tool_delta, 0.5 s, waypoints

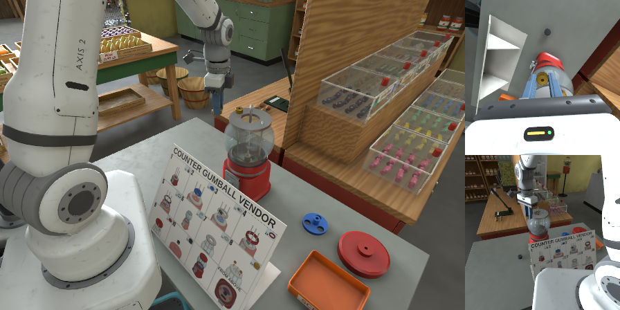R -37 380 704, 0 100 0, 23 0 97, 24. Base. Camera 722, 1 63 78, 100 -2 0

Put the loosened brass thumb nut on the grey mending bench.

R572540581500500568476 B500500500
